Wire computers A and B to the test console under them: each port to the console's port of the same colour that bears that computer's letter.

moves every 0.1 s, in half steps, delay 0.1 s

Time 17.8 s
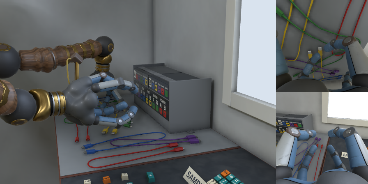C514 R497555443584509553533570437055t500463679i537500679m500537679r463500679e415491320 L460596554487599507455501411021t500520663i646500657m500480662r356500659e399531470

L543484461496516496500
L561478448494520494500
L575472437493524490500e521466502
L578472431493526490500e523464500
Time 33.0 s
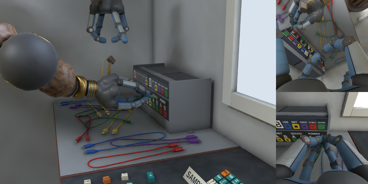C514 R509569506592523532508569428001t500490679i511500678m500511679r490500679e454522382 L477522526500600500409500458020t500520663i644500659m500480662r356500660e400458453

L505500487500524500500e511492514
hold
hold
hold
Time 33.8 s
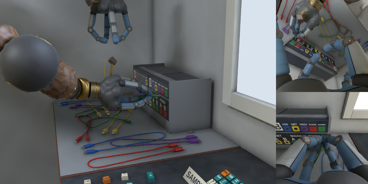C514 R512569508593518532511570429001t500490679i510500678m500511679r490500679e455523384 L479522524500600500403500477020t500520663i644500659m500480662r356500660e400457453

R521500508503502492500
R513500502502500496500 L499500496
R510500499
R507500499
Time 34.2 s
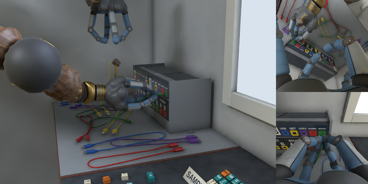C514 R517569509594512531514570430001t500490679i510500678m500511679r490500679e455525387 L479522524500600500403500477020t500520663i644500659m500480662r356500660e400457453

R506500500
R507500502
R508502500
R508502500
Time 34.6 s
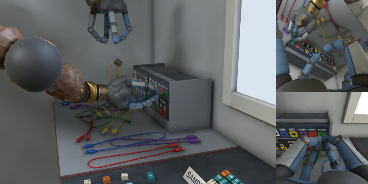C514 R518568510594512532514570430001t500490679i510500678m500511679r490500679e455524388 L479522524500600500403500477020t500520663i644500659m500480662r356500660e400457453

R508502500
hold
hold
R503500497
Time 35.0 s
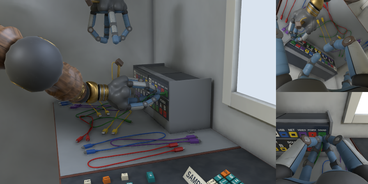C514 R519569510594512532514570430001t500490679i510500678m500511679r490500679e455524388 L479522524500600500403500477020t500520663i644500659m500480662r356500660e400457453

hold
Rt500514492i481500488m500478487r521500487
R510502499t500519487i473500480m500470479r529500479
R514502500t500520487i472500480
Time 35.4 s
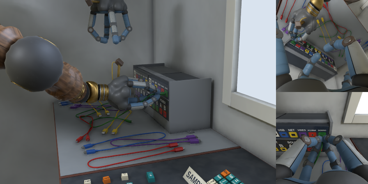C514 R519569510594512532514570430001t500491679i510500678m500511679r490500679e455524388 L479522524500600500403500477020t500520663i644500659m500480662r356500660e400457453

R518502502r529500479
R523502503
R525502503
R528502503
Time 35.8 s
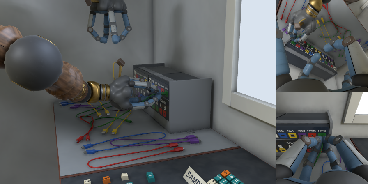C514 R520569511594512532514570430000t500491678i510501678m500511679r490500679e456524388 L479522524500600500403500477020t500520663i644500659m500480662r356500660e400457453

R530502502
R534502504
hold
R534502504
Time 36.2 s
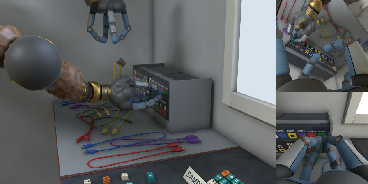C514 R521569511594512532514570430000t500492678i509501677m500511679r490500679e456524389 L478522523500600500403500477020t500520663i644500659m500480662r356500660e400457453

hold
hold
R525502501
R517500498
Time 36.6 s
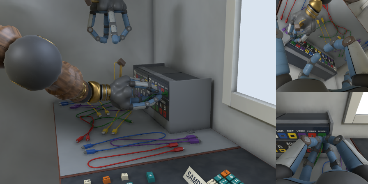C514 R521569511594512531514570430000t500492678i509501677m500511679r490500679e456524389 L478522523500600500403500477020t500520663i644500659m500480662r356500660e400457453

R509500495
R503500494t500518488i474499482
R500500494t500511492i483499488m500479485r520500486
Rt500497498i500499497m500497495r502500495
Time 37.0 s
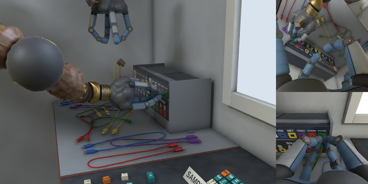C514 R520569511594512531514570430000t500491678i509501677m500511679r490500679e456524389 L479522524500600500403500477020t500520663i644500659m500480662r356500660e400457453

Rt500488500i512499501m500510499r489500499
R497498494t500487501i514500502m500512500r487501500
R493500496t500488502i514500503m500513502r487501502
R492502497t500496501i506500502m500506502r494500502
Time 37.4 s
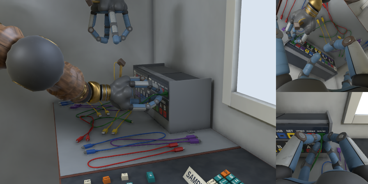C514 R520569510594512531514570430021t500479678i520500678m500519678r480500677e456524388 L479522524500600500403500477020t500520663i644500659m500480662r356500660e400457453

R482502493i501500501m500501501r499500501
R471500487t500501500 L500504500
R455500482t500501500 L501516501500496500500
R440498477r501500500 L506532506500492500500
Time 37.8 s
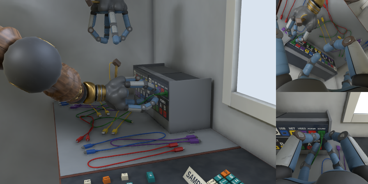C514 R515569509594512532514570430026t500477679i523500679m500523679r477500679e455524387 L479523524500600500403500477020t500520663i644500659m500480662r356500660e400457453

R424496473 L511556514500488500500
R413492467 L514576523501484499500e533536529
R406488454500496497500 L518594527501478499500e537548533
R404482440502490496500t500497500i503500500m500503500r497500500 L519606532500474500500e542560541
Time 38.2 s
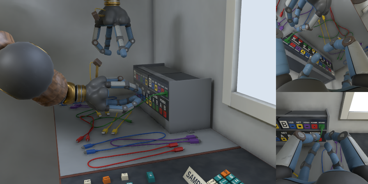C514 R498567503594512532515570430025t500478679i523500679m500522679r477500679e452526381 L482536528500600500406500466020t500520663i644500659m500480662r356500660e403463455

R413480423503484497500t500492500i508500500m500508500r492500500 L521614533500474500500e541560546
R426478411503480497500t500487500i513500500m500514500r486500500 L522616534501474499500e541560549
R444474398502478496500t500489500i512500500 L522612534500474497500e536562549
R466474389502478496500t500493500m500508500e475400402 L521610533500474497500e534562553
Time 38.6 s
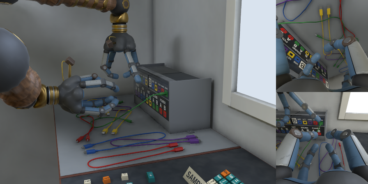C514 R480562486589510544525571434045t500467679i532500679m500532679r468500679e448519364 L487561536499600500414499448020t500520663i644500659m500480662r356500660e410476462

R500478387500484497500e469390410 L518600530501478499500e530556552
R531480390500490497500 L515582527500480497500e524542546
R552488395 L511564520500486497500
R563486401 L508542511501492499500
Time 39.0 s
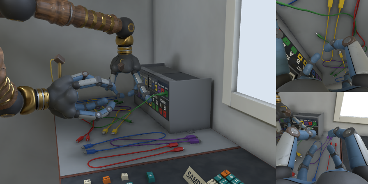C514 R481557463584508553533570437055t500463679i537500679m500537679r463500679e439496341 L491581543499600500424499435020t500520663i644500659m500480662r356500660e415488471

R560488412e452450447 L503520503501496499500
R551492426e438488443
R537494443e440512452 L499498496
R522496462500500500500e458518471
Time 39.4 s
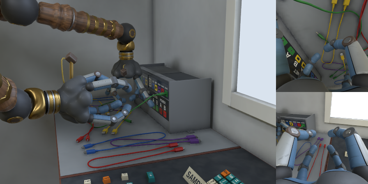C514 R493554446584508553533570437055t500463679i537500679m500537679r463500679e425485326 L491585544500600500426500433020t500520663i644500659m500480662r356500660e416491473

R512500480e483512488
hold
R500502497
hold
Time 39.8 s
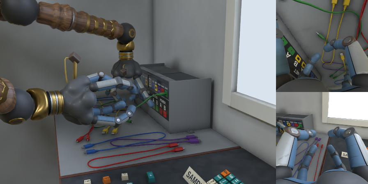C514 R496554443584509554533570437055t500463679i537500679m500537679r463500679e418487321 L492585544500600500426500433020t500520663i644500659m500480662r356500660e416491473

hold
hold
L502516493500498500500
L503536489500496500500
